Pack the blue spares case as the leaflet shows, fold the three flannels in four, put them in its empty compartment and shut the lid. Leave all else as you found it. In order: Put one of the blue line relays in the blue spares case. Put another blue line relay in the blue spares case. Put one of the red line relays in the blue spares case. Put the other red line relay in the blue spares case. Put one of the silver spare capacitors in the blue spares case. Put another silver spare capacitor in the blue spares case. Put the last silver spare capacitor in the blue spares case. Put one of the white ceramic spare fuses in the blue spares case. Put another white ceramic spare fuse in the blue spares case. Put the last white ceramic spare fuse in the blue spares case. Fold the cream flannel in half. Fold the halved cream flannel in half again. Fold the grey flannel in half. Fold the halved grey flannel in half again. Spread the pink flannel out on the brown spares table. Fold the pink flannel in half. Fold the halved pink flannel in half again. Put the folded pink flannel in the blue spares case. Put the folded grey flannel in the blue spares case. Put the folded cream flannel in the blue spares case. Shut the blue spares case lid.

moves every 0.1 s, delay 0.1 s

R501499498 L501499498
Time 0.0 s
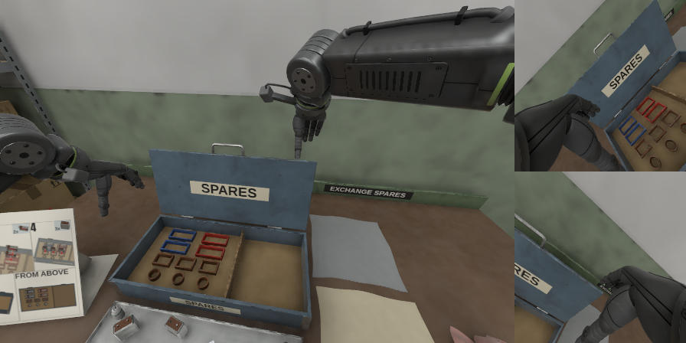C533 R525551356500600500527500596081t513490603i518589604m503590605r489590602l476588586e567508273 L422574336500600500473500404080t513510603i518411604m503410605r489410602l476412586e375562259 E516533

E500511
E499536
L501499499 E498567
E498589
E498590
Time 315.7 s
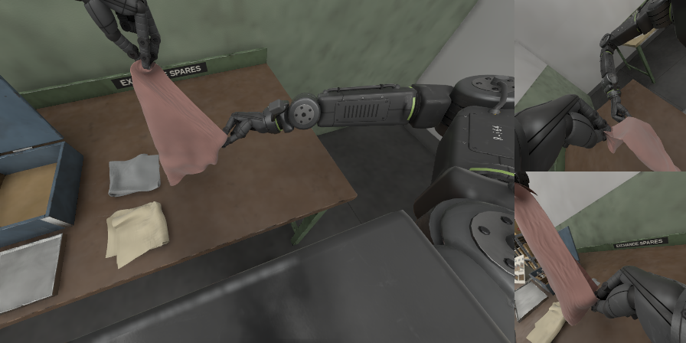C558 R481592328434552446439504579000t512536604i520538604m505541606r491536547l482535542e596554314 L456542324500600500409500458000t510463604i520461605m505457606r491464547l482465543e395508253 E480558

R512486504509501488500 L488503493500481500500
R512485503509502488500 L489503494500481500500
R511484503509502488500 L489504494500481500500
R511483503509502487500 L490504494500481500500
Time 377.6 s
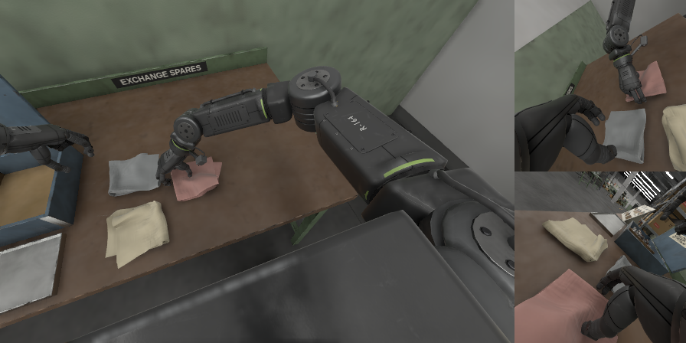C558 R439632325501600500407501462053t513506604i520572605m506572605r492534555l482533550e529563328 L396592314500600500448500414040t513487604i520434605m505434605r492466555l482467550e373545222 E480558

L501499499
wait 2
R502500499
R501502499
R501503499
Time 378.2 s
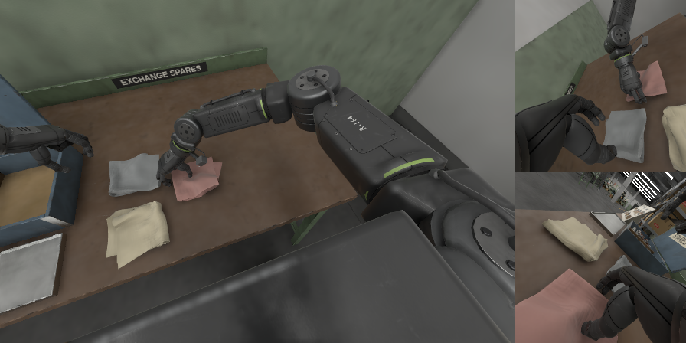C558 R439633325501600500407501462053t513506604i520572605m506572605r492534555l482533550e528562328 L396592314500600500449500414040t513487604i520434605m505434605r492466555l482467550e373545221 E480558

R501504500
R501504500
R502504500
R502504499
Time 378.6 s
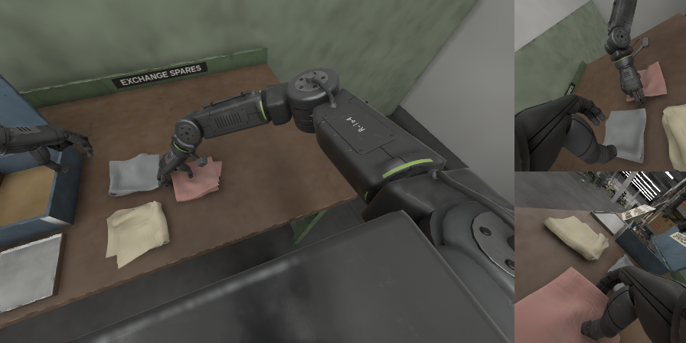C558 R439634325501600500407501462053t513506604i520572605m506572605r492534555l482533550e528563327 L396592314500600500449500414040t513487604i520434605m505434605r492466555l482467550e373545221 E480558

Rt499501500
hold
R501503500
hold
hold
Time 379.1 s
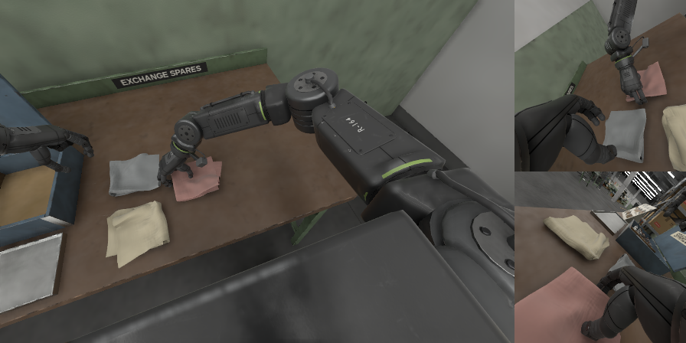C558 R439634325501600500407501462053t513506604i520572605m506572605r492534555l482533550e528563328 L396592314500600500449500414040t513487604i520434605m505434605r492466555l482467550e372545222 E480558

R502502499
Rt498501500
hold
hold
R501503500
hold
Rt498501501
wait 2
Rt499504500i500494500m500495500
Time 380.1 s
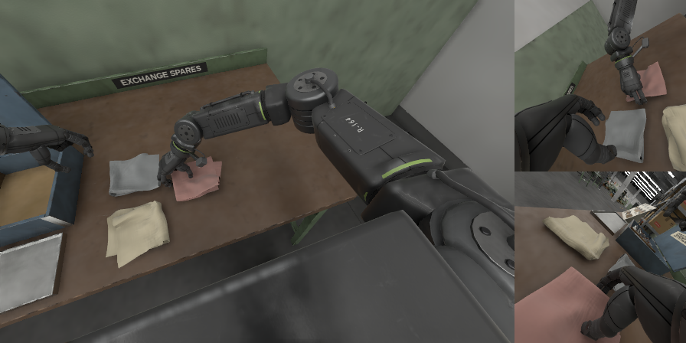C558 R439634325501600500407501463053t513506605i520572605m506572605r492534555l482533550e528563328 L396592314500600500449500414040t513487604i520434605m505434605r492466555l482467550e372545222 E480558

R502503499t499503499
Ri500494500m500495500
Rt499504500i500495500m500495500
R501502499t500506500i500495500m500495500
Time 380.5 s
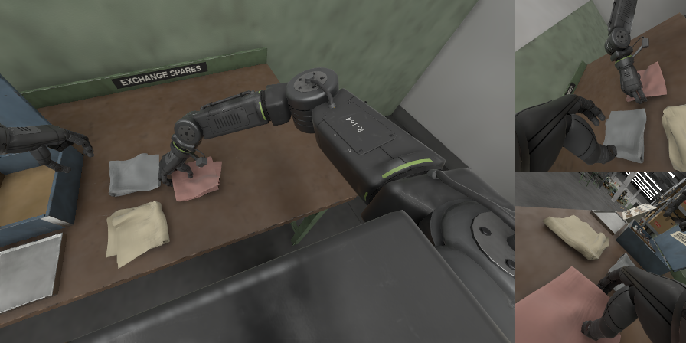C558 R439634325501600500407501462047t513507604i520566605m505567605r492534555l482533550e528563328 L396592314500600500449500414040t513487604i520434605m505434605r492466555l482467550e372545222 E480558

Ri500495500m500495500
Ri500495500m500496500
Rt500506500i500496500m500496500
Ri500496500m500496500
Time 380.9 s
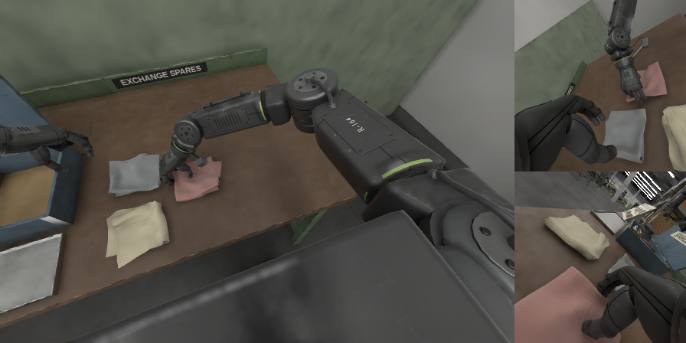C558 R439634325501600500407501462040t513508604i520560605m505561605r492534555l482533550e528563328 L396592314500600500449500414040t513487604i520434605m505434605r492466555l482467550e372545222 E480558

R501503499t499507500i500496500m500496500
Ri500496500m500496500
Ri500495500m500496500
Rt500507500i500495500m500495500
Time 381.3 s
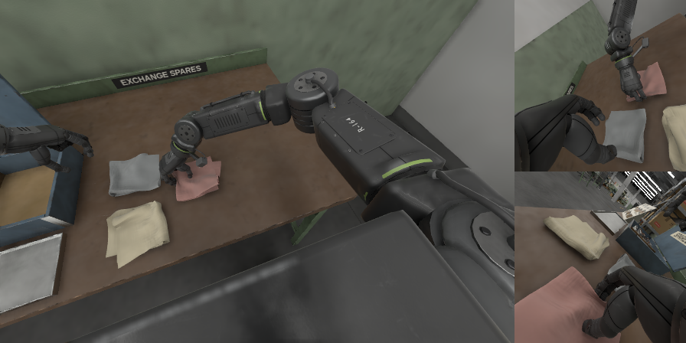C558 R439634325501600500407501462034t513509604i520555605m505556605r492534555l482533550e528563328 L396592314500600500449500414040t513487604i520434605m505434605r492466555l482467550e372545222 E480558

R501502499t500502500i500495500m500495500
Ri500495500m500495500
R501503499i499494500m500495500
Ri499494500m500495500
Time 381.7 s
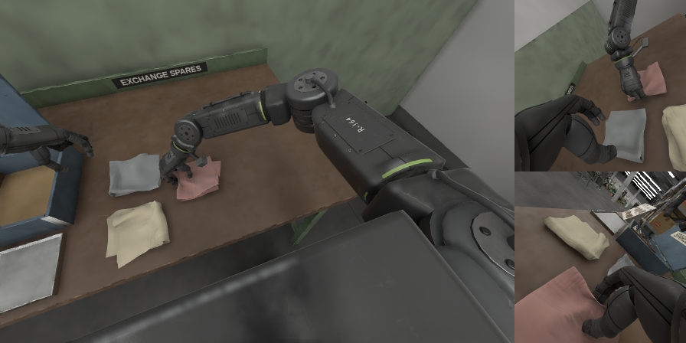C558 R439634325501600500407501462030t513508604i521551606m505551605r492534555l482533550e528563328 L396592314500600500449500414040t513487604i520434605m505434605r492466555l482467550e372545222 E480558

Ri499493500m500495500
Ri500493499m500494499
Ri500492498m500494499
Ri500493498m500494500
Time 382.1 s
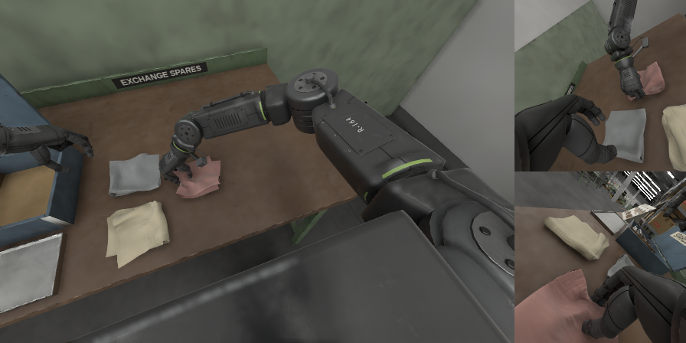C558 R439634325501600500407501462024t513508604i520544606m506545605r492534555l482533550e528563328 L396592314500600500449500414040t513487604i520434605m505434605r492466555l482467550e372545222 E480558

Rm500495500
Rt500506500i499498499m500499500
Rt501521497i497494497m499494496r500500499l500500499
Rt502535492i495488494m498488492r500500497l500500498
